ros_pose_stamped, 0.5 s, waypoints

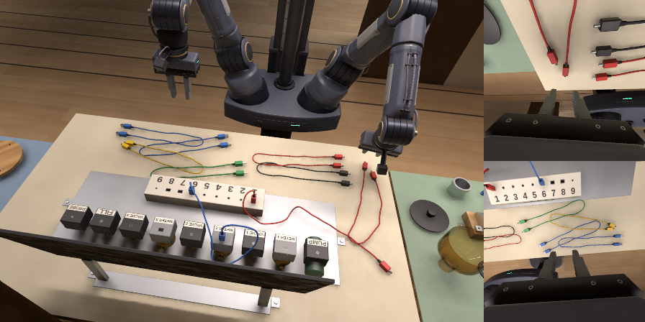R 412 -299 253, 0 0 -100, 0 -100 0, 31. L 368 296 75, -51 9 -86, -17 -98 0, 31. Base. Camera 1106 -40 797, -65 -7 -75, -14 99 3
right_pose: {position: {x: 0.4121, y: -0.2991, z: 0.2530}, orientation: {x: 1.000, y: 0.000, z: 0.000, w: 0.001}}
right_gripper: {position: 0.0308}
left_pose: {position: {x: 0.3677, y: 0.2960, z: 0.0746}, orientation: {x: -0.960, y: 0.084, z: 0.266, w: 0.022}}
left_gripper: {position: 0.0311}
base: {forward: 0.0000, left: 0.0000, turn_left: 0.000}

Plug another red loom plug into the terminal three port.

right_pose: {position: {x: 0.4118, y: -0.2990, z: 0.2532}, orientation: {x: 1.000, y: 0.000, z: 0.000, w: 0.001}}
left_pose: {position: {x: 0.3848, y: 0.2925, z: 0.0651}, orientation: {x: -0.921, y: 0.103, z: 0.374, w: 0.040}}
base: {forward: 0.0000, left: -0.0001, turn_left: 0.000}
